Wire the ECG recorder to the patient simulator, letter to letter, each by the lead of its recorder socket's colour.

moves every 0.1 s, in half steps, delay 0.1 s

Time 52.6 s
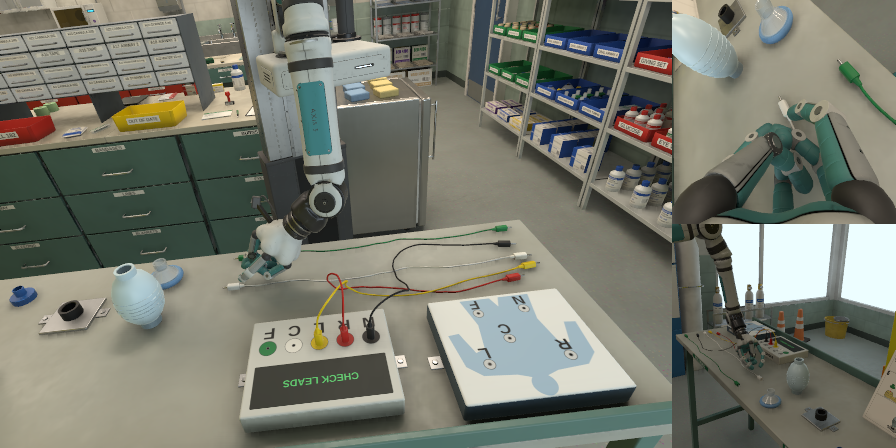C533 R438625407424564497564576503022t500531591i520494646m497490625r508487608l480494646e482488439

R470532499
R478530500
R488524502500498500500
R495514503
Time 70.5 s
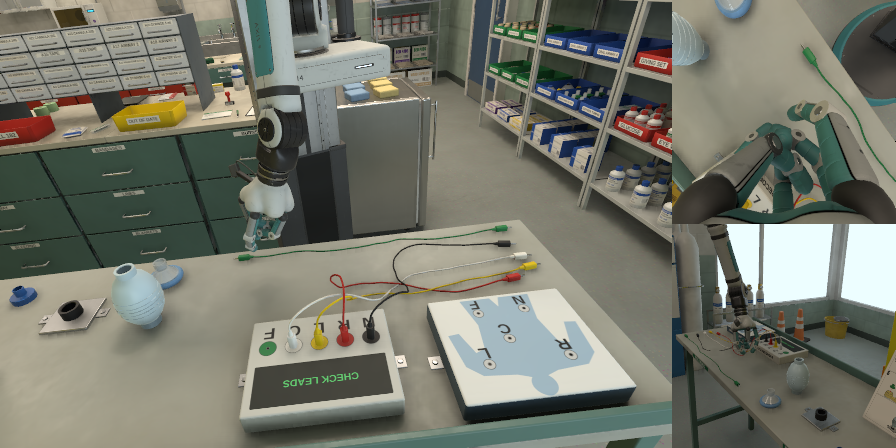C533 R446610417457590500590543501022t500532591i519494646m497490625r508487607l480494647e473458453

R479538576500496538500
R479542565498496536500
R479544553498496536500
R482542535498496534500
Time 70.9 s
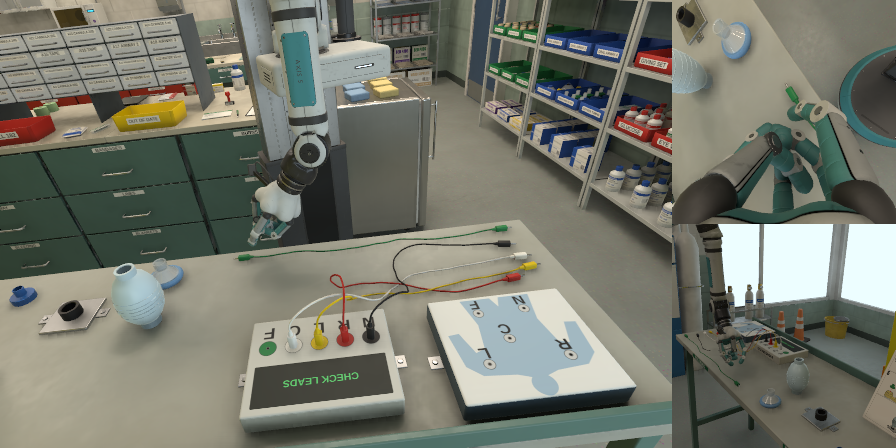C533 R442617430437577498577563503022t500532591i519494646m497490625r508487607l480494647e479466448

R487538518499498530500
R493524507499498520500
R498510502
hold
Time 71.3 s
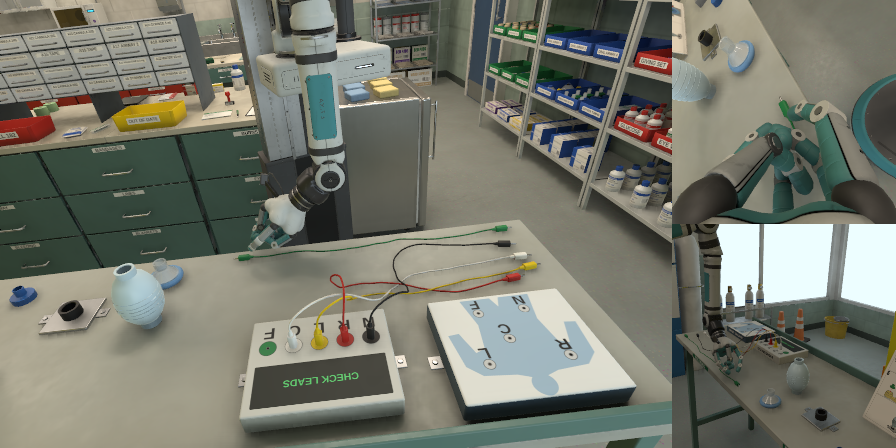C533 R440624433423564496564577504022t500531590i519494646m497490625r508487607l480494647e487482442

hold
hold
R500498502
R496502501
R484512501
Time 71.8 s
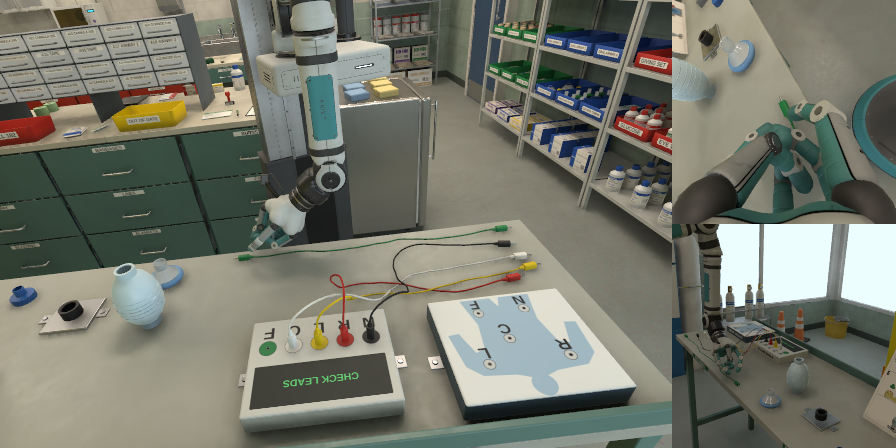C533 R439624433423564496564577504022t500532591i519494646m497490625r508487607l480494647e486482442

R474524500
R470530499
R474532500
R482526501
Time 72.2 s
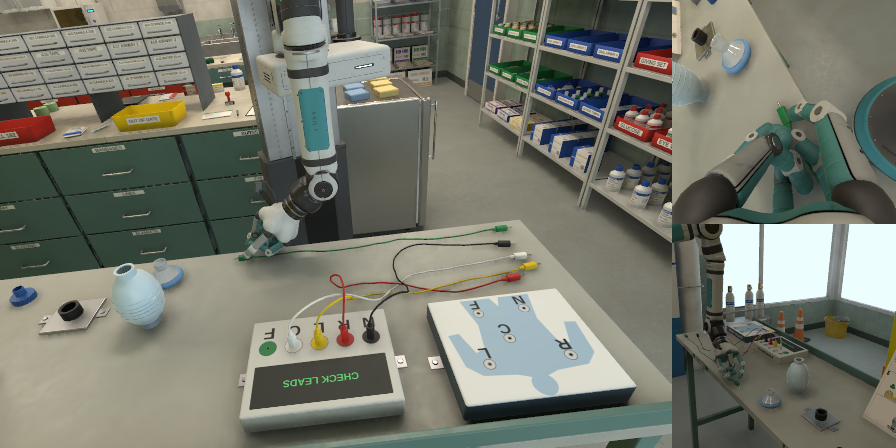C533 R434629433423564496564577504022t500531590i519494646m497490625r508487607l480494647e483486440

R491518503
R496508501
hold
hold
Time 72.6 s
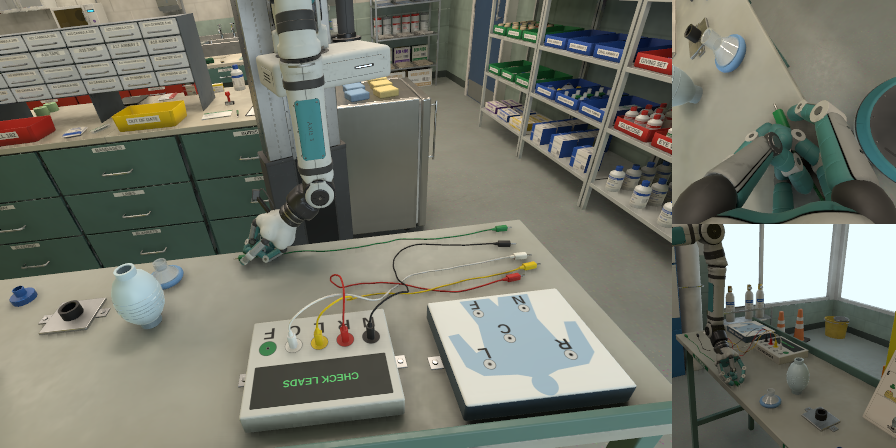C533 R433633433423564496564577504022t500532591i519494646m497490625r508487607l480494647e480491439

hold
hold
R500500502
R498500500
R498500500
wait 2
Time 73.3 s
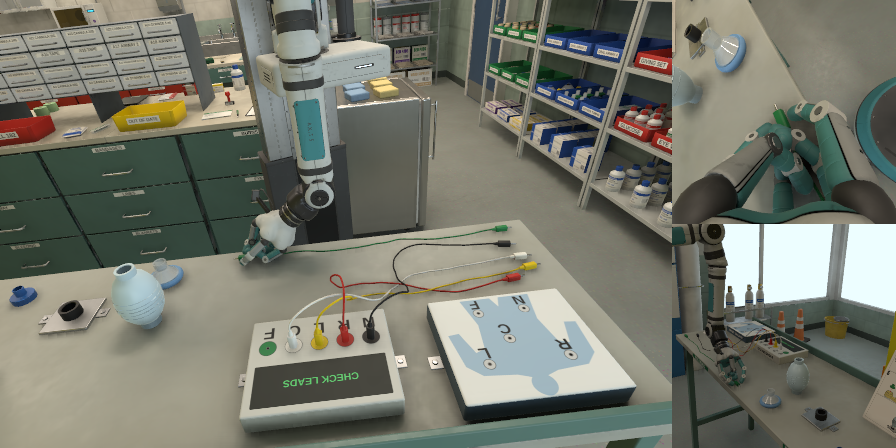C533 R432633432423564496564577504022t500532591i519494646m497490625r508487607l480494647e480491438

R500500502500506500500
R498500500500512500500
R498498498500514500500
R498498498500512500500l501500500
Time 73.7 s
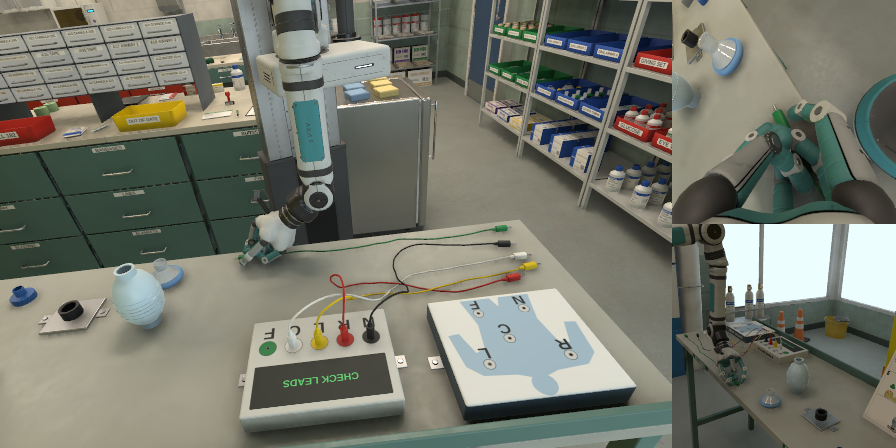C533 R432633432423564500564577500022t500532591i519494646m497490625r508487607l481494647e480491438

R498500500500508500500
hold
Rl500501500
R500498502i500500501l499501500
Ri492503500
Ri483505491l503502500
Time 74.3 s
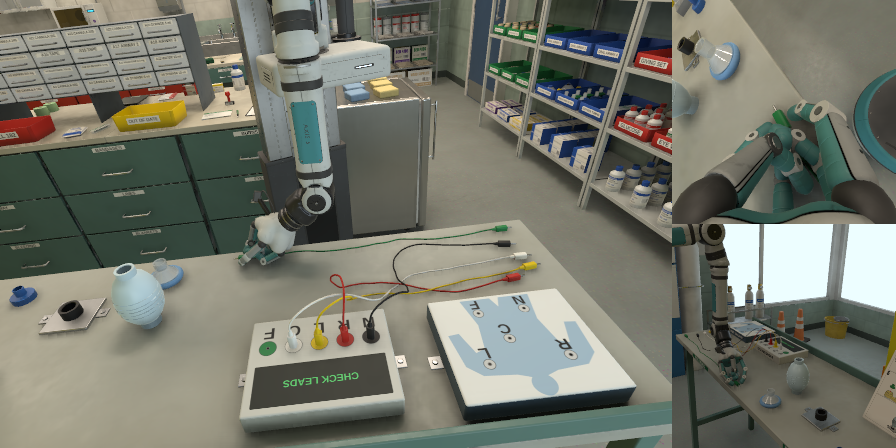C533 R432633432423564504564577497022t500532591i519494647m497490625r508487607l481494647e480491438

Ri501500500l514505494
Ri502500501l512504493
Ri488504494l508503500
Ri481506487l516505489
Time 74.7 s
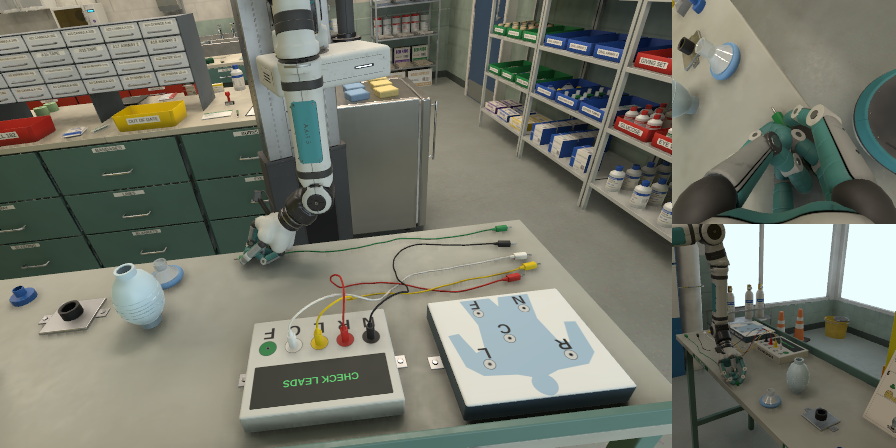C533 R432633432423564504564577497022t500531591i515495646m497490625r508487607l489497643e480491438

Rl516505489
Ri486504489l518506487
Ri486502491
hold
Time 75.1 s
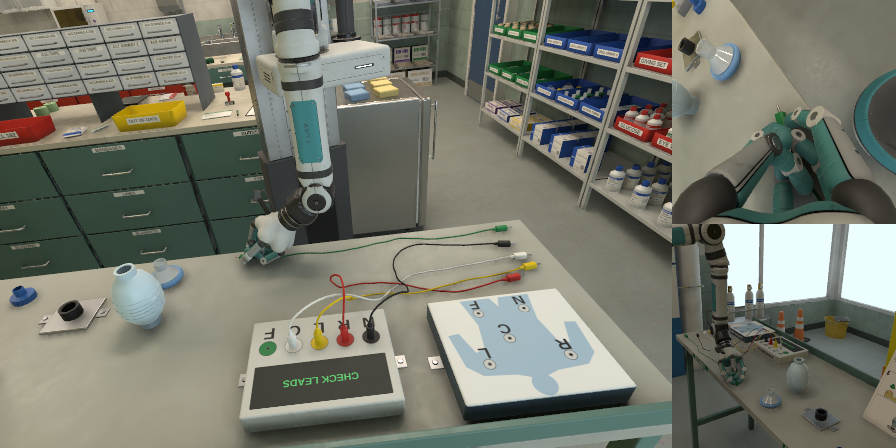C533 R432633432423564504564577497022t500532591i511498643m497490625r508487607l488497645e480491438

Ri486501492l517505489
hold
Rl517505488
R500498500498500498500
R506480499498504488500
R513460494498508477500
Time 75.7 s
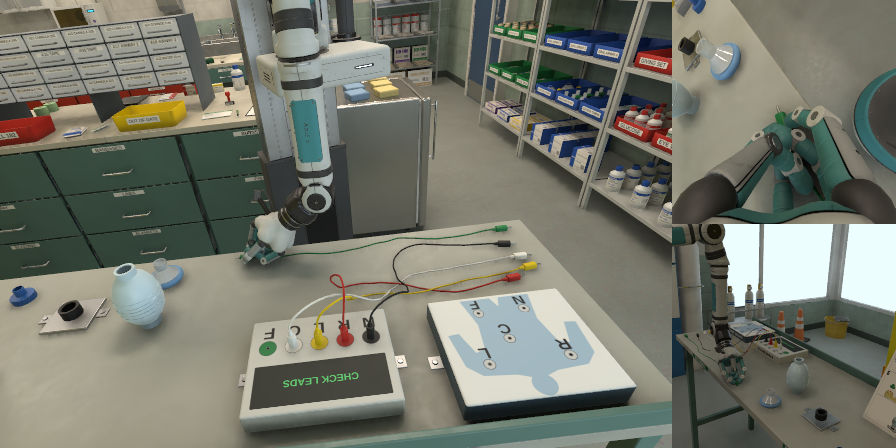C533 R433632432424565504565576497022t500531590i512499643m497490625r508487607l489499644e480491438

R520444479497510471500
R523440461495512467500
R523440445494512464500
R523444435494514463500
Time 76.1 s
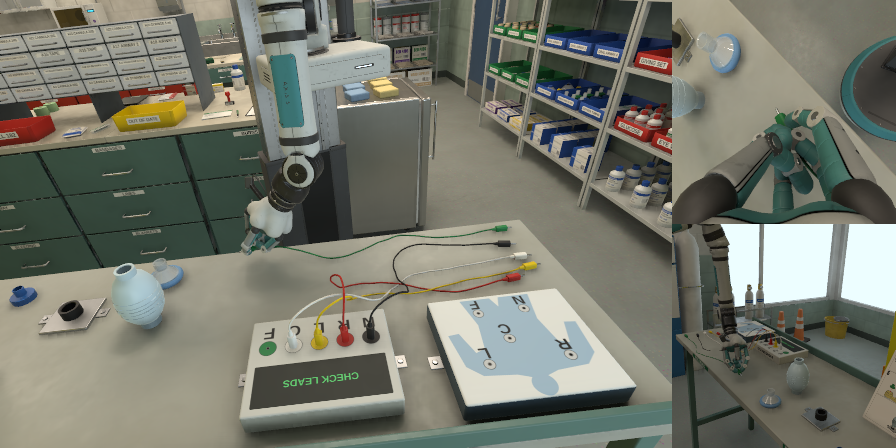C533 R438621426441580507580559489022t500532591i512499644m497490625r508487607l489500643e475474444

R522450429492514464500
R521454426490512464500
R519458426490512464500
R519460424490514464500
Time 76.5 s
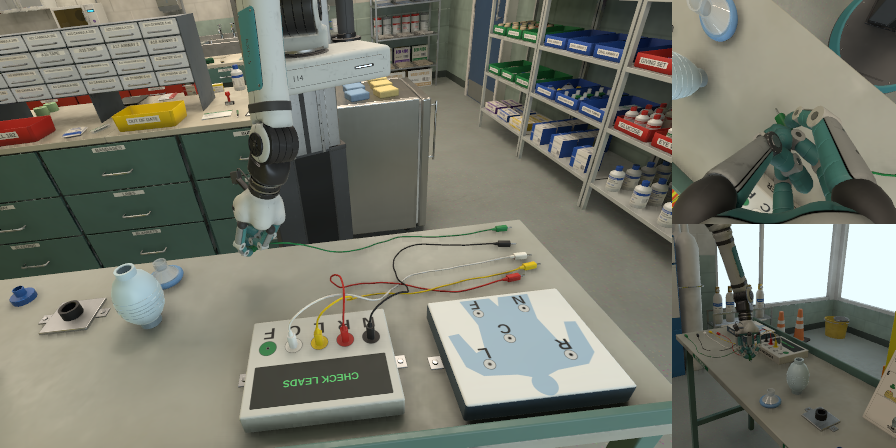C533 R443611410465594506591535477022t500531591i512499644m497490625r508487607l489500643e469462450

R519464424488514465500
R519466424488512465500
R517468424486512465500
R517470422486514465500
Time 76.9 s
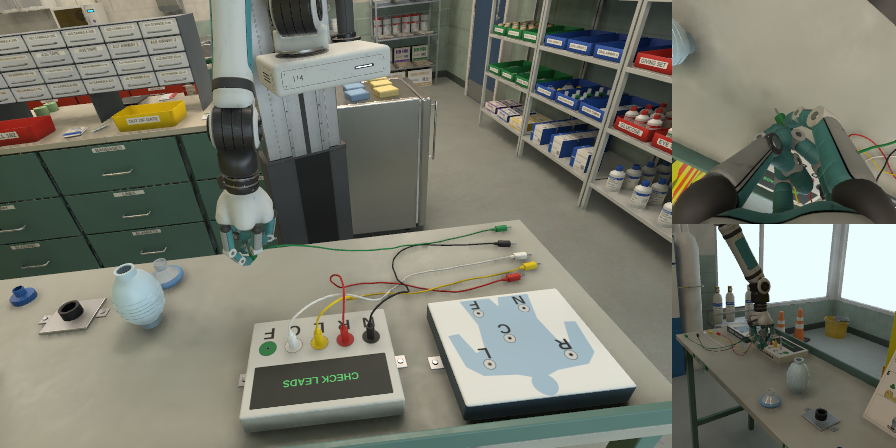C533 R448604393490599500594509466022t500532590i512498644m497490625r508487607l489501643e463459453

R519474422483514467500
R519480422483514467500
R519488422483514467500
R519498424481514466500
